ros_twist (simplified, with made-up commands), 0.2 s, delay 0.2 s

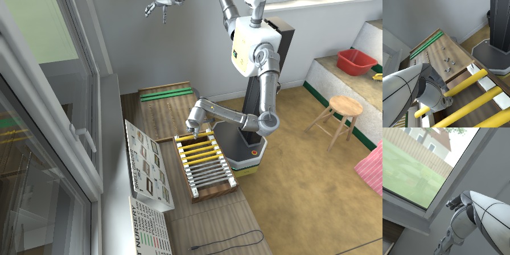R 589 -353 493, 43 0 -90, 89 -15 43, 104, tips 9 -10 133, 25 112 135, 7 113 135, -11 113 131. L 537 376 103, 0 17 -99, -1 98 17, 3, tips 16 -37 134, 18 -64 135, 7 -49 68, -11 -47 60. Base. Camera 810 1207 1101, -20 -66 -73, -96 28 0

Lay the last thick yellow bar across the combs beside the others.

right_twist: {linear: {x: 0.000, y: 0.000, z: 0.000}, angular: {x: 0.00, y: 0.00, z: 0.00}}
right_gripper: {position: 0.104}
right_thumb: {thumb_x: 0.000, thumb_y: 0.000, thumb_z: 0.000}
right_index: {index_x: 0.000, index_y: 0.000, index_z: 0.000}
right_middle: {middle_x: 0.000, middle_y: 0.000, middle_z: 0.000}
right_ring: {ring_x: 0.000, ring_y: 0.000, ring_z: 0.000}
left_twist: {linear: {x: 0.000, y: 0.000, z: -0.025}, angular: {x: 0.01, y: 0.03, z: 0.02}}
left_gripper: {position: 0.000}
left_thumb: {thumb_x: 0.000, thumb_y: 0.000, thumb_z: 0.000}
left_index: {index_x: 0.000, index_y: 0.000, index_z: 0.000}
left_middle: {middle_x: 0.000, middle_y: 0.000, middle_z: 0.000}
left_ring: {ring_x: 0.000, ring_y: 0.000, ring_z: 0.000}
cmd_vel: {linear: {x: 0.000, y: 0.000}, angular: {z: 0.00}}
